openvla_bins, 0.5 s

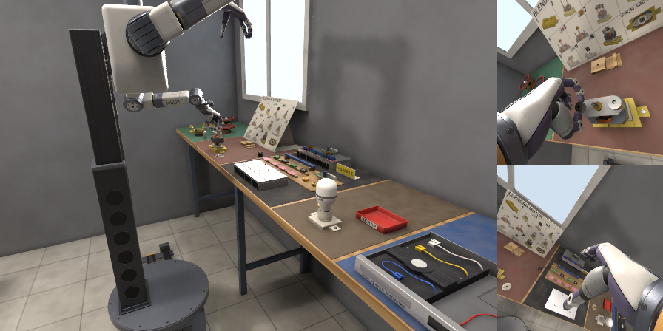R -59 -552 1239, 3 95 32, 91 -15 38, 96, tips 15 -12 123, 21 106 124, 4 106 125, -13 107 122, -28 104 102. L -193 -204 1663, 1 94 35, -69 26 -68, 4, tips 8 -33 107, 27 -60 108, 7 -44 69, -10 -41 63, -21 -40 56. Camera 1237, -3 -95 -31

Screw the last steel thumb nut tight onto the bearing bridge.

128 128 128 128 128 128 255 128 128 128 128 128 128 128 128 128 128 128 128 128 128 128 128 128 128 128 128 128 24 127 139 131 130 117 131 128 128 128 128 128 128 128 128 128
